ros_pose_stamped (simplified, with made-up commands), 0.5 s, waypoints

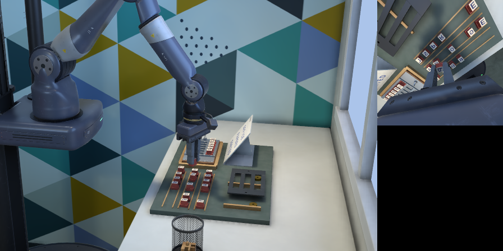R 507 -49 97, 0 0 -100, -45 -90 0, 16. Base. Camera 735 -1555 785, -15 92 -36, 99 17 2
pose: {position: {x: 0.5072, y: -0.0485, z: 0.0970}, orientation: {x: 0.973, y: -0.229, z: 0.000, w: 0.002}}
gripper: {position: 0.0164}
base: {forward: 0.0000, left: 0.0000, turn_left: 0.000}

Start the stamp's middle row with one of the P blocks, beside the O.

pose: {position: {x: 0.5056, y: 0.0894, z: 0.0950}, orientation: {x: 0.775, y: -0.632, z: -0.002, w: 0.002}}
gripper: {position: 0.0114}
base: {forward: 0.0000, left: -0.0002, turn_left: 0.000}
